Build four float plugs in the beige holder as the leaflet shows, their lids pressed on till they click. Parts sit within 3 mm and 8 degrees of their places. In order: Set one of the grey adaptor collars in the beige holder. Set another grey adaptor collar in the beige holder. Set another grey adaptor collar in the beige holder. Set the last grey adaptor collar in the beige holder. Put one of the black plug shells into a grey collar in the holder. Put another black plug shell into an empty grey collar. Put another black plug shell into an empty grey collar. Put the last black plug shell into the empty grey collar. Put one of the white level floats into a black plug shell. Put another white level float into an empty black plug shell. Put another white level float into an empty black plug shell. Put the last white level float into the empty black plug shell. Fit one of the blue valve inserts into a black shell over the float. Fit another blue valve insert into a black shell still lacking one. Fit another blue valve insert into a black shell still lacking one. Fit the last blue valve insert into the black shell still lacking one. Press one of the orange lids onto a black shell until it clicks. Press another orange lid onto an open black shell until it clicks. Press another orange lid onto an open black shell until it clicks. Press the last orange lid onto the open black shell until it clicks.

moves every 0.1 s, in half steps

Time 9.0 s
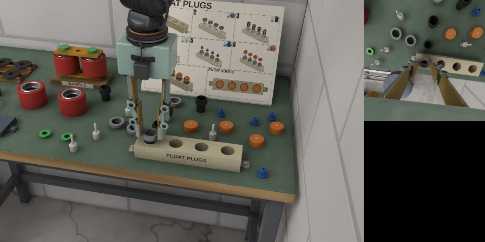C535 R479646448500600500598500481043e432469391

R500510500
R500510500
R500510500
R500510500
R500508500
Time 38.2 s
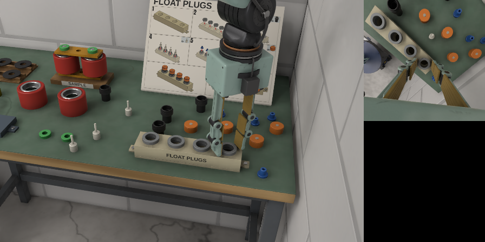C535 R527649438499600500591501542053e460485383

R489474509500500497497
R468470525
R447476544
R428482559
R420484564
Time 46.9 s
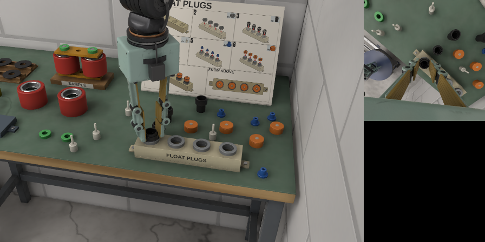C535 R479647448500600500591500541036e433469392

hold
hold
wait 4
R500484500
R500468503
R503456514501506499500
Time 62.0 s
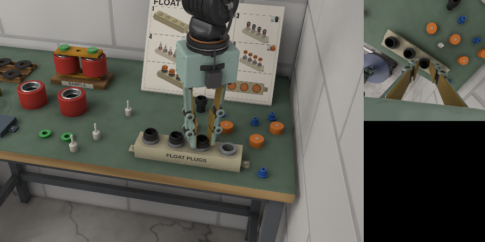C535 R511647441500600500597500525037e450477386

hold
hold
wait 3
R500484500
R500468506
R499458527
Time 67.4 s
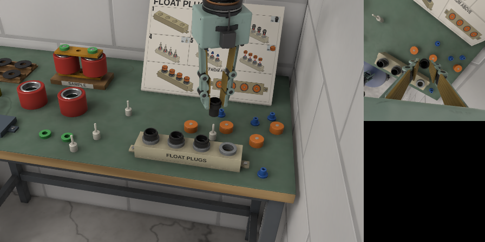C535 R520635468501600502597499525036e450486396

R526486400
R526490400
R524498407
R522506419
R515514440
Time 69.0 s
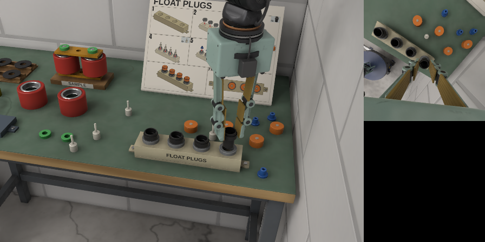C535 R527638438500600500597500525036e456479381

R500510500
R500510500
R500510500
R500510500
R500510500
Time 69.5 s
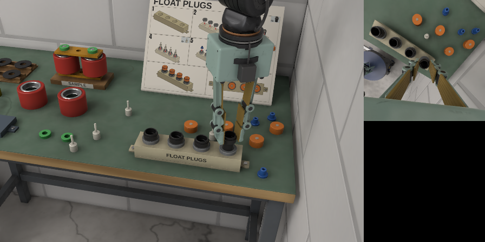C535 R527641438500600500597500525036e457480381

R500510500
R500510500
R500510500
R500510500
R500512500
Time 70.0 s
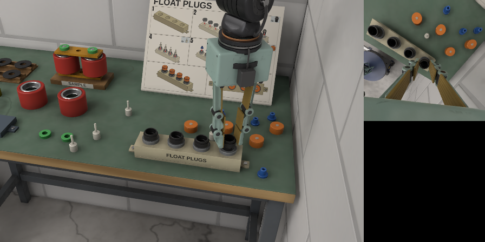C535 R527644438500600500597500525036e458481382

R500512500
R500512500
R500510500
R500506500
R500504500500500500510
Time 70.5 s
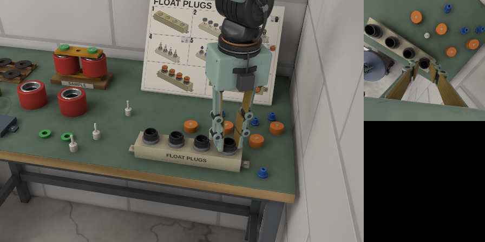C535 R527646438500600500597500525036e459483383

hold
hold
hold
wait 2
R500484500
R497468500
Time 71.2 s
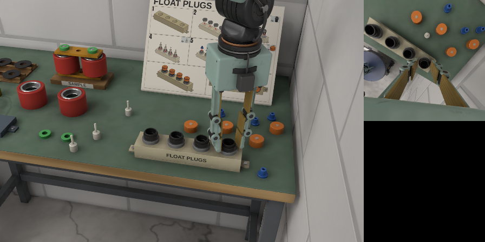C535 R527646438500600500597500525046e458482383

R476454502
R451456506500500500474
R421462511
R400472510
R390484511
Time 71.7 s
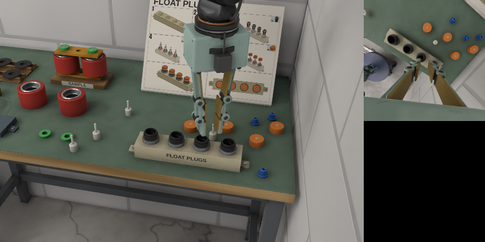C535 R512636440501600501597499525021e447471381

R387490512
R386496513
R387498512
R389500513
R389504513
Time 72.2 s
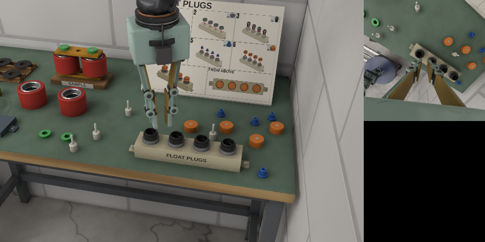C535 R486634443502600501597498525020e430461384

R387506512
R387506512
R389510513
R387512514
R389514513
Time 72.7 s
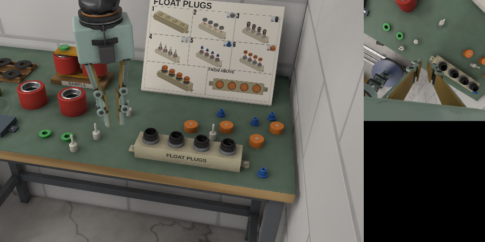C535 R454636447502600500597498525020e414456388

R390518511
R401520511
R415522511
R439524506
R460526504
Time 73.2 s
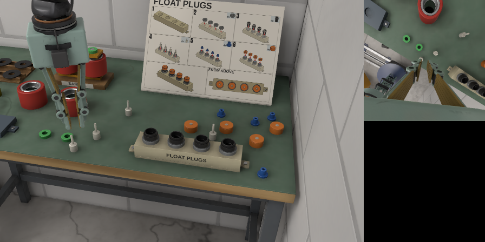C535 R430641450502600500597498525020e402456394

R482522502
R493514502
R500506500
hold
hold
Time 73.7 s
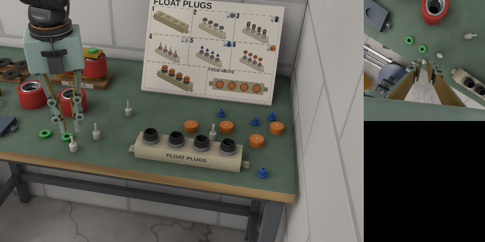C535 R427644450500600500597500525020e402458396

hold
R500508500
R500516500
R500522500
R500520500
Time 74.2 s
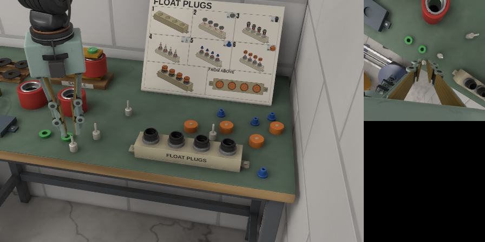C535 R428647450500600500597500525020e403459398

R500516500
R500510500
R500504500
hold
R500500500500500500480
hold
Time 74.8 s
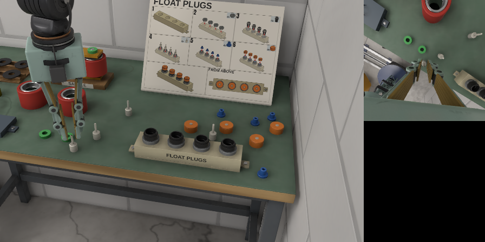C535 R428650450500600500597500525020e404461400

hold
hold
hold
hold
R501494501
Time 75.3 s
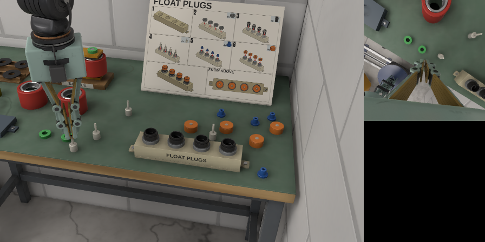C535 R428650450500600500597500525004e404461399

R507482501
R521468501
R542458499
R564454500
R583454499
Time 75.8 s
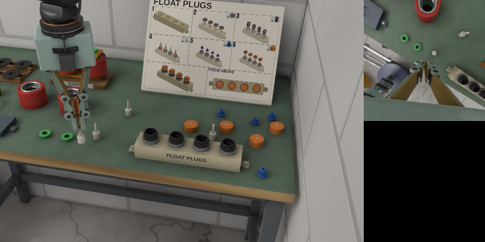C535 R434642450500600500597500525004e406457393

R593456500
R599460500
R600464499
R602470500
R599476500
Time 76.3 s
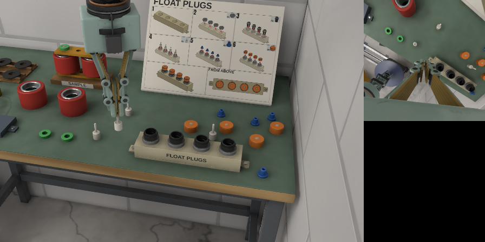C535 R461631450499600500597501525004e418457386

R591484500
R572496499
R552510500
R530518501
R511518500
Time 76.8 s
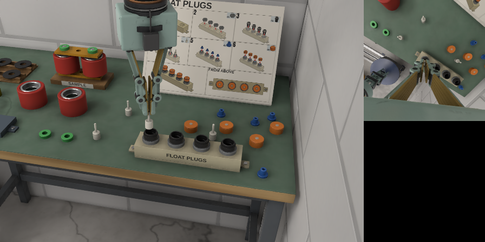C535 R478630449499600500597501525004e427461386

hold
R499502501
hold
R500502500
hold
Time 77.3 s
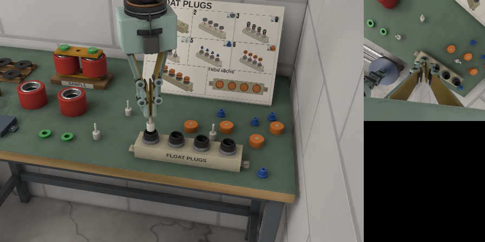C535 R478632450500600500597500525004e427462386

hold
R500504500
R500508497
R500510497
R499510499
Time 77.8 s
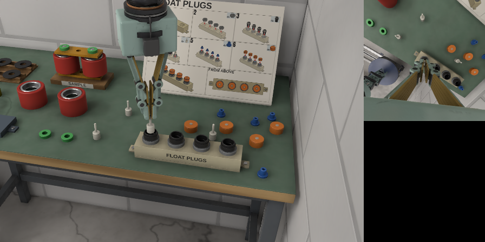C535 R478633449500600500597500525004e427462387

R500512500
R500512500
R500512500
R500510500
R500512500
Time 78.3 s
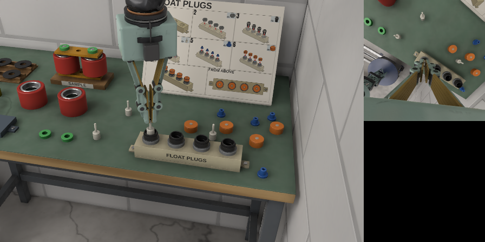C535 R478636449500600500597500525004e428464388

R500512500
R500510500
R500510500
R500510500
R500512500
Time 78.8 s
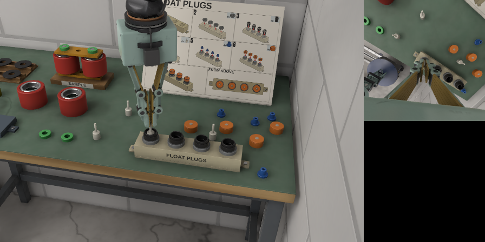C535 R478639449500600500597500525004e429465389

R500510500
R500510500
R500510500
R500510500
R500510500
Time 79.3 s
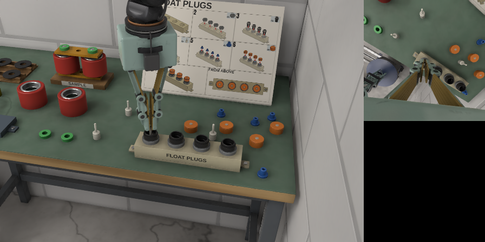C535 R478641449500600500597500525004e430466390

R500510500
R500508500
R500504500500500500510
R500500500500500500509
hold
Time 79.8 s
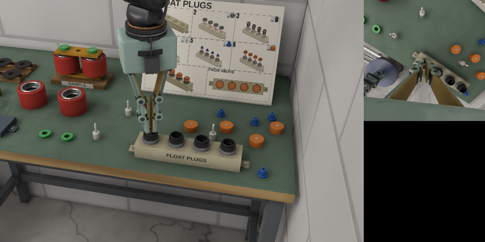C535 R478643449500600500597500525011e431467391

R500500500
hold
hold
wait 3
R497486500
R490472505500500500505
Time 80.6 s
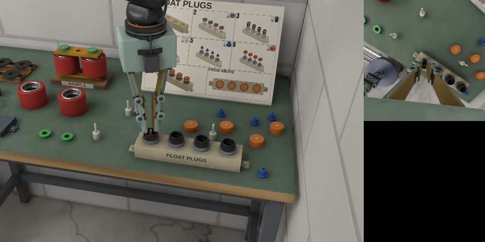C535 R478641449500600500597500525015e430467391

R464466512
R440474523
R419486530
R412494532
R409504532
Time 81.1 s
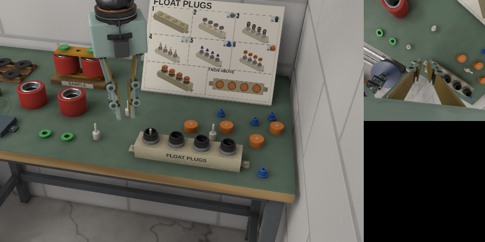C535 R460637456501600500597499525020e419462392

R409508532
R414516529
R423522526
R447526518
R468528511
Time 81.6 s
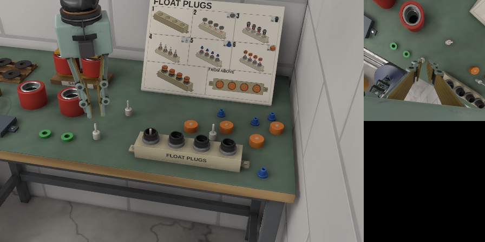C535 R441642463501600499597499525020e408462399

R486524506
R496514502
R500506500
hold
hold
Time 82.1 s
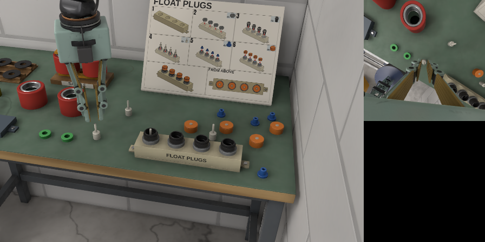C535 R440644463500600500597500525020e409464401

R501508499
R501516499
R500522500
R499520501
R499514501
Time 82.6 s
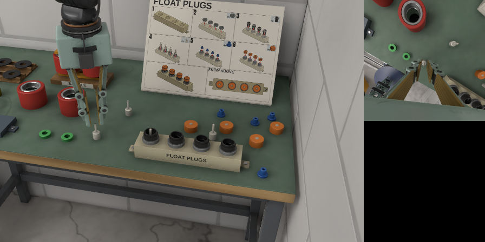C535 R440649463500600500597500525020e410467403

R500510500
hold
hold
hold
R500500500500500500480
hold
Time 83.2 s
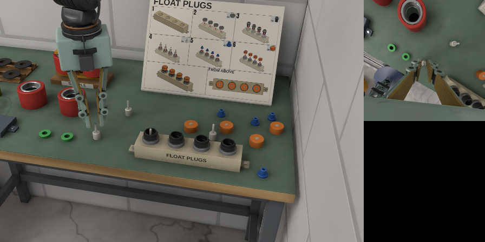C535 R440649463500600500597500525020e410467404

hold
hold
hold
hold
R500494500
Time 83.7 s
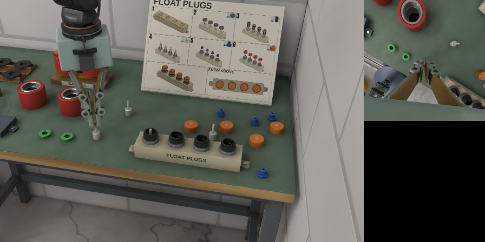C535 R440649463500600500597500525004e410467404

R503480500
R513462495
R528448491
R549442486
R569442480
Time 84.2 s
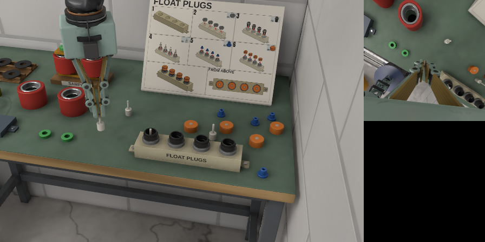C535 R446639462500600501597500525004e411462397

R583448477
R590456475
R593466472
R595472472
R597478471
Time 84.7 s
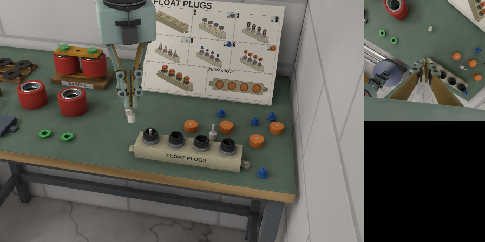C535 R466629455499600500597501525004e421459387

R598484472
R594494473
R586504474
R569516480
R545526487
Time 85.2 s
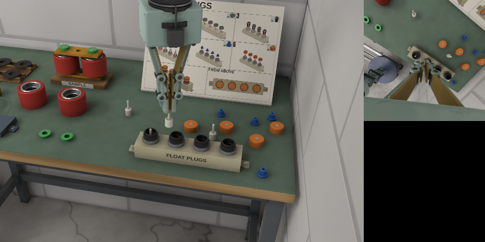C535 R492627447498600500597501525004e434463383

R522528494
R507520498
R500508500
hold
R499502501
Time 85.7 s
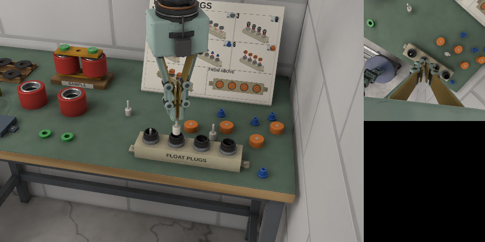C535 R495631446500600500597500525004e436465384

hold
hold
R500502500
R500504500
R500508500499500501500
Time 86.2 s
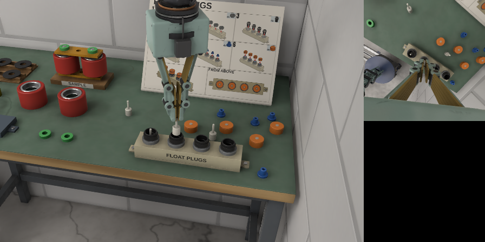C535 R495632447500600500597500525004e436466384

R500510500
R501512501
R500510500
R500510500
R500510500
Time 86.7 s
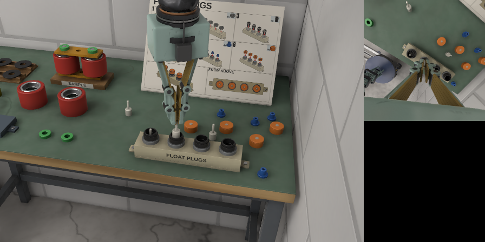C535 R495635447499600499597501525004e437467386

R500512500
R500512500
R500510500
R500510500
R500510500
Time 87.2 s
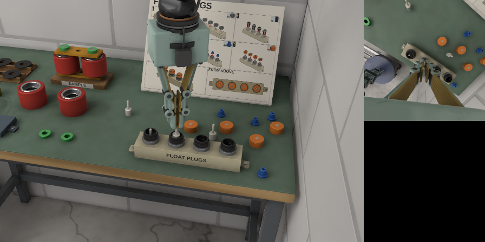C535 R495637447499600499597501525004e438469387

R500512500
R500512500
R500512500
R500510500
R500510500
